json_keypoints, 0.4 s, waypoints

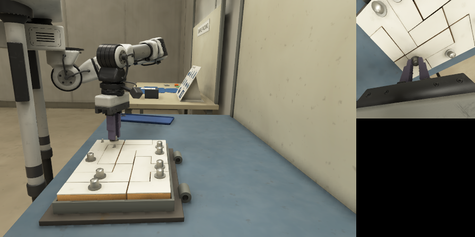R 352 -342 94, -1 0 -100, -65 -76 1, 16. Base. Camera 243 -1010 316, 42 87 -25, 91 -42 3
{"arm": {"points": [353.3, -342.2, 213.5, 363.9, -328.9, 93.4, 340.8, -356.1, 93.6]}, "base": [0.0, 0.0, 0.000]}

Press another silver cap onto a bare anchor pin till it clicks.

{"arm": {"points": [353.5, -341.2, 203.2, 359.1, -333.9, 83.1, 346.2, -349.2, 83.3]}, "base": [-0.1, -0.2, 0.000]}
